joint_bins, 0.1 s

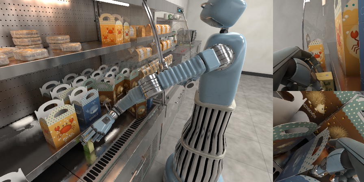R joints 25 11 -34 118 -9 -107 35, 457 -56 862, -24 -16 -96, 97 -6 -23, 71, tips 25 89 123, 27 177 117, 7 176 126, -10 63 73, -21 61 64. L joints 60 50 -95 61 -155 83 -11, 581 513 812, 52 28 -81, 16 -96 -23, 45, tips 17 -58 128, 25 -119 127, 6 -119 127, -9 -63 72, -21 -60 63. Torso joints 412. Camera 112 883 1354, 39 -81 -44, -90 -44 0

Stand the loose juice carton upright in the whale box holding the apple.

130 131 127 119 138 131 134 132 128 128 128 128 128 128 128 128 128 128 128 128 128 128 128 128 127 128 127 128 128 128 84 128 127 128 128 129 128 128 129 128 128 128 128 128 128 128 128
